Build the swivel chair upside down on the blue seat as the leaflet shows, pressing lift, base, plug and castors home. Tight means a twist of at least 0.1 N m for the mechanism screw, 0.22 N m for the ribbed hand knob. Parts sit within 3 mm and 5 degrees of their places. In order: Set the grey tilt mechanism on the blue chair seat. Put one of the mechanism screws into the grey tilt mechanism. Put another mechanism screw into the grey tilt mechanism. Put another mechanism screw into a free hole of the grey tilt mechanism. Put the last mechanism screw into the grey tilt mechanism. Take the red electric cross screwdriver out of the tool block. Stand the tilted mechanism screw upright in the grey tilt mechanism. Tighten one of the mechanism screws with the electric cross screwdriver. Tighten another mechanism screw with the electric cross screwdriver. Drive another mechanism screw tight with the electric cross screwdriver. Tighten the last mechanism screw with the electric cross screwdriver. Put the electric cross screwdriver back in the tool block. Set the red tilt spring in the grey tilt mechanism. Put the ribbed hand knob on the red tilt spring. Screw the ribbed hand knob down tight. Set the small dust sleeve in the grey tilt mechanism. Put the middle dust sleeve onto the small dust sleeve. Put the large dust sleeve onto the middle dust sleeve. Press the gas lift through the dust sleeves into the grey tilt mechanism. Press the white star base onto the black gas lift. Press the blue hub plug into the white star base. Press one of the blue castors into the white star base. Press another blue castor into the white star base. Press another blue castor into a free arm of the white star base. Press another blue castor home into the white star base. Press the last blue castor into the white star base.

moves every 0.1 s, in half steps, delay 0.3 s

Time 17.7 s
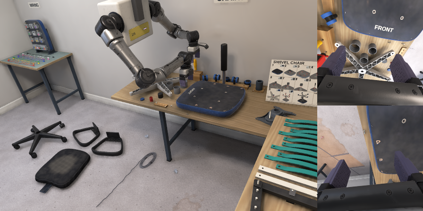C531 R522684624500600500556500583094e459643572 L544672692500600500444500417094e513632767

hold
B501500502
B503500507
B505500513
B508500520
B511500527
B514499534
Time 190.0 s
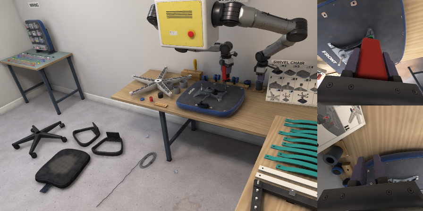C531 R653705637500600499446499416018e671604579 L597690657500600499544499410042e524639694

L500488500
L500478500
L500470500
L496462490e507488509
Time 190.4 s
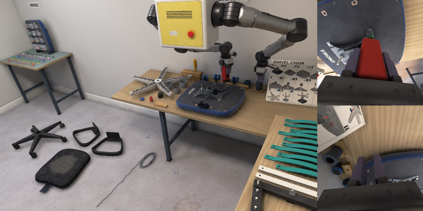C531 R653705637500600499446499416018e671604579 L596689657500600499548499412042e523639693

L481450460502502501500e510494502
L468450434e509504488
L456468416502504501500e503516477
L446490414501506503500e497524471
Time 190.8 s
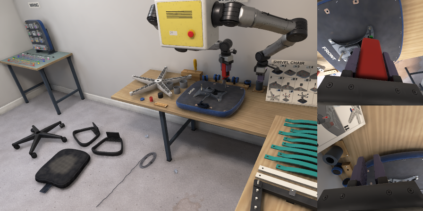C531 R653705637500600499446499416018e671604579 L594680653500600500548500412042e524638695

L440510418500506500500e485530468
L444526430e478530470
L457540451e477526476
L474542473
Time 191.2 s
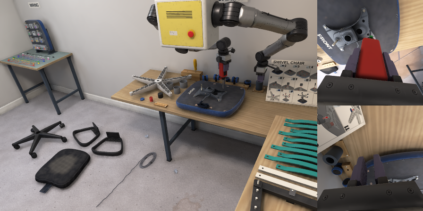C531 R653705637500600499446499416018e671604579 L583678635500600501544501410042e523642689

L489530489
L499514497
L502504501500502500500
hold
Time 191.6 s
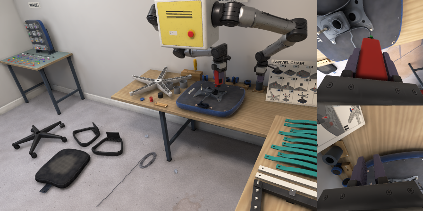C531 R653705637500600499446499416018e671604579 L577685628500600501544501410042e519647685

hold
L503500499498500499500
L503502499
L503506499
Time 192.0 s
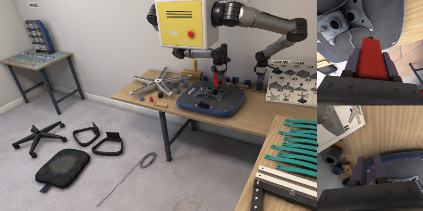C531 R653705637500600499446499416018e671604579 L577687627500600501543501410042e519647685

L500510500499498502500
L500512500
L500512500
hold
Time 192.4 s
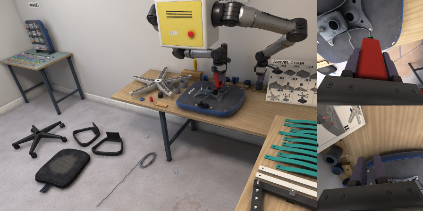C531 R653705637500600499446499416018e671604579 L577688627500600500544500410042e519647684

L498512499
hold
hold
L498512499
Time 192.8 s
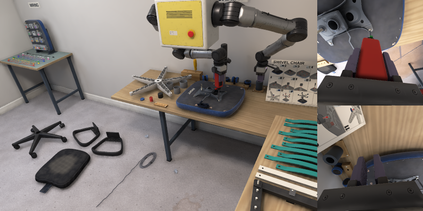C531 R653705637500600499446499416018e671604580 L577688627499600500544500410042e519647684

hold
L498512499
hold
L498512499
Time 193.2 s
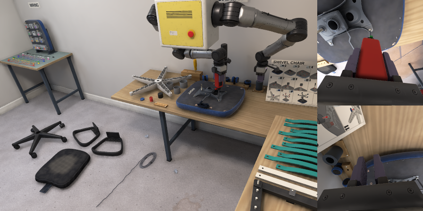C531 R653705637500600499446499416018e671604580 L577688627499600500544501410042e519647684

hold
L498512499
hold
hold
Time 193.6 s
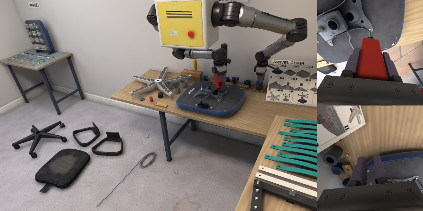C531 R653705637500600499446499416018e671604580 L577689627500600500544501410042e519647684

hold
L500512500
hold
hold
